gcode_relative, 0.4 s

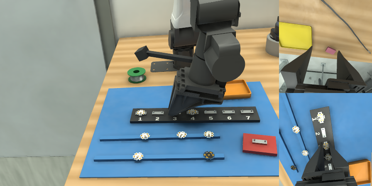R 322 -336 847, -3 -25 -97, -100 2 3, 19. L 398 297 948, 3 -1 -100, 8 100 -1, 75. Camera 885 -318 1240, -84 -13 -52, -9 99 -11

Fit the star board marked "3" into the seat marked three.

T1 G91 G1 X-0.1 Y0.0 Z-1.4 A-0.1 B0.4 C-0.1 S29.0
